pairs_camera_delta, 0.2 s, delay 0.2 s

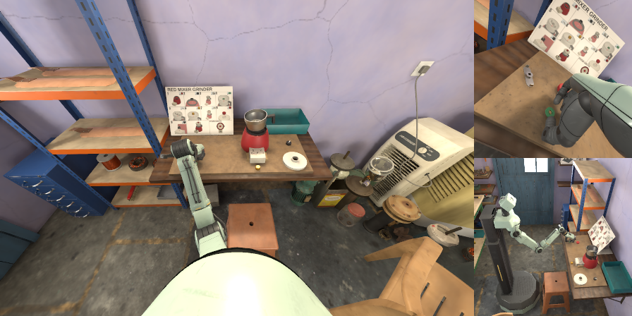R -222 28 855, 0 67 74, 3 -74 67, 19, tips 22 30 129, 23 83 130, 8 52 90, -14 49 80. Base. Head 0 46. Camera 665, 0 -69 -72

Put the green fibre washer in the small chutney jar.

position x=-1 y=+6 z=+6 grip=-5 thumb thumb_x=+0 thumb_y=+5 thumb_z=+0 index index_x=+0 index_y=-4 index_z=+0 middle middle_x=+0 middle_y=+0 middle_z=-1 ring ring_x=+0 ring_y=+0 ring_z=+0 | base forward=+0 left=+0 turn_left=+0.0 | head pan=-0.1 tilt=+0.0
